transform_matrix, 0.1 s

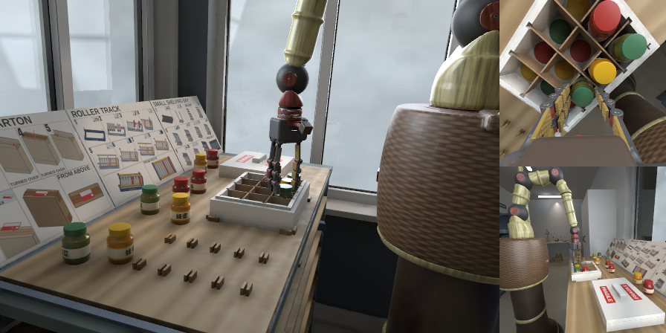R 431 87 105, -1 0 -100, -58 -82 1, 52. Base. Camera 102 972 395, 43 -87 -26, -89 -46 6
matrix: 0.815 -0.579 -0.008 0.431 -0.579 -0.815 -0.002 0.087 -0.006 0.006 -1.000 0.105; gripper: 0.052
base: 0.000 0.000 0.000

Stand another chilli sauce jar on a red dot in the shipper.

matrix: 0.815 -0.579 -0.007 0.435 -0.579 -0.815 -0.002 0.087 -0.005 0.006 -1.000 0.127
